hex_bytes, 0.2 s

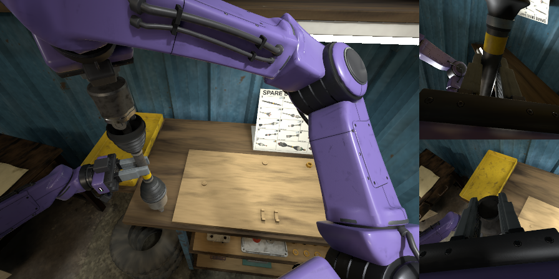R -191 146 318, -39 63 67, 86 0 51, 30. L -183 424 319, 97 -1 25, -25 0 97, 25. Base. Head -23 45. Camera 714, 0 71 71, 100 0 0

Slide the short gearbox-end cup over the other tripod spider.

7C68048237F580C7F5CAE800800800800800800D86800800800800800
